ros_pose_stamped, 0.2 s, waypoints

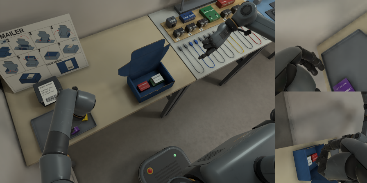R 535 -303 1085, 44 24 -87, -49 87 0, 0, tips 35 77 94, 30 110 120, 6 40 65, -13 37 59. L 510 430 952, -1 0 -100, 13 -99 0, 62, tips 17 -7 124, 27 -86 125, 6 -86 125, -13 -40 67. Base. Camera 213 315 1791, 34 -26 -90, -49 -87 7
right_pose: {position: {x: 0.5353, y: -0.3027, z: 1.0846}, orientation: {x: -0.243, y: 0.935, z: 0.065, w: 0.251}}
right_gripper: {position: 0.0000}
right_thumb: {thumb_x: 0.0353, thumb_y: 0.0771, thumb_z: 0.0940}
right_index: {index_x: 0.0296, index_y: 0.1102, index_z: 0.1204}
right_middle: {middle_x: 0.0056, middle_y: 0.0403, middle_z: 0.0648}
right_ring: {ring_x: -0.0130, ring_y: 0.0373, ring_z: 0.0594}
left_pose: {position: {x: 0.5102, y: 0.4302, z: 0.9516}, orientation: {x: -0.998, y: -0.064, z: 0.005, w: 0.001}}
left_gripper: {position: 0.0619}
left_thumb: {thumb_x: 0.0172, thumb_y: -0.0075, thumb_z: 0.1237}
left_index: {index_x: 0.0271, index_y: -0.0857, index_z: 0.1249}
left_middle: {middle_x: 0.0056, middle_y: -0.0861, middle_z: 0.1250}
left_ring: {ring_x: -0.0131, ring_y: -0.0401, ring_z: 0.0665}
base: {forward: 0.0000, left: 0.0000, turn_left: 0.000}

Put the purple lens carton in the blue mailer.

right_pose: {position: {x: 0.5356, y: -0.3026, z: 1.0844}, orientation: {x: -0.243, y: 0.935, z: 0.065, w: 0.251}}
right_thumb: {thumb_x: 0.0353, thumb_y: 0.0773, thumb_z: 0.0937}
right_index: {index_x: 0.0298, index_y: 0.1105, index_z: 0.1206}
right_middle: {middle_x: 0.0056, middle_y: 0.0399, middle_z: 0.0652}
right_ring: {ring_x: -0.0129, ring_y: 0.0373, ring_z: 0.0593}
left_pose: {position: {x: 0.5244, y: 0.4311, z: 0.9088}, orientation: {x: -0.998, y: -0.059, z: 0.006, w: 0.001}}
left_gripper: {position: 0.0550}
left_thumb: {thumb_x: 0.0172, thumb_y: -0.0136, thumb_z: 0.1237}
left_index: {index_x: 0.0271, index_y: -0.0831, index_z: 0.1248}
left_middle: {middle_x: 0.0056, middle_y: -0.0836, middle_z: 0.1245}
left_ring: {ring_x: -0.0131, ring_y: -0.0401, ring_z: 0.0656}
